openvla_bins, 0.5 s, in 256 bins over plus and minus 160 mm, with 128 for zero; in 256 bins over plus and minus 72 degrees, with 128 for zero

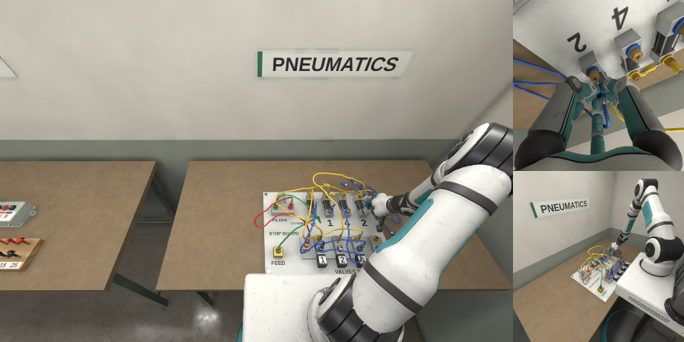R 506 161 954, -8 19 98, -15 -97 18, 8, tips 0 -8 142, 10 -3 144, 11 10 143, -10 9 143, -9 -3 145. Base. Camera 933, 0 -64 -77

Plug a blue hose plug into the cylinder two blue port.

128 134 135 128 128 128 24 128 128 128 128 128 128 128 128 128 128 128 128 128 128 128 128 128 128
